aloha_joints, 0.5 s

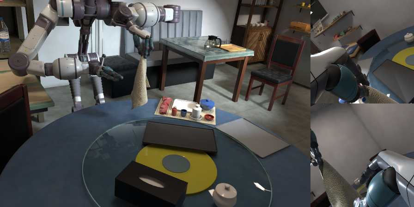R joints 59 41 -78 125 -49 -73 157, 638 2 220, 74 64 -20, 66 -67 34, 36, tips 21 29 153, 30 86 155, 6 86 154. L joints 118 32 -91 108 45 -106 105, 777 94 390, 23 12 -97, -77 -58 -25, 0, tips 22 -47 154, 32 -64 155, 6 -60 154. Torso joints 482. Base. Camera 2048 -608 794, -76 48 -43, 49 86 9
[2.063, 0.561, -1.588, 1.884, 0.786, -1.856, 1.839, 0.00, 0.022, -0.047, 0.154, 0.032, -0.064, 0.155, 0.006, -0.060, 0.154, 1.026, 0.717, -1.370, 2.184, -0.860, -1.274, 2.738, 0.31, 0.021, 0.029, 0.153, 0.030, 0.086, 0.155, 0.006, 0.086, 0.154, 0.482, 0.000, 0.000, 0.000]

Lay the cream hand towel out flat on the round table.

[2.160, 0.488, -1.711, 1.758, 1.022, -1.899, 2.058, 0.00, 0.024, -0.073, 0.144, 0.029, -0.048, 0.148, 0.007, -0.054, 0.150, 1.024, 0.717, -1.371, 2.181, -0.861, -1.272, 2.740, 0.31, 0.021, 0.029, 0.153, 0.030, 0.086, 0.155, 0.006, 0.087, 0.154, 0.483, 0.000, 0.000, 0.000]
